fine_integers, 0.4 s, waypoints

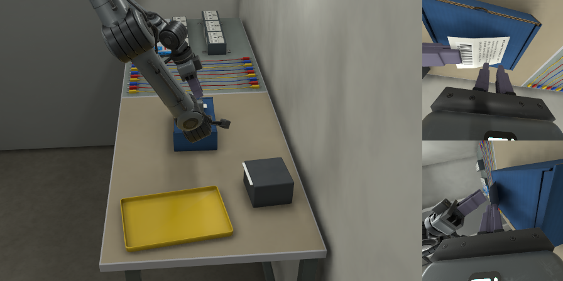R 355 -64 117, 5 96 -26, -1 -26 -97, 0. L 374 13 131, 34 -2 -94, 5 100 0, 19. Base. Camera 254 -1438 913, 9 83 -56, 99 -11 0
35491,-6414,11682,-18334,448,-323,15,37432,1274,13097,635,27919,-124,1901,0,0,0

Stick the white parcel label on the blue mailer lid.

35455,-7430,9158,-18350,459,-329,2,37357,377,8852,636,27915,-143,1901,-6,-3,-1
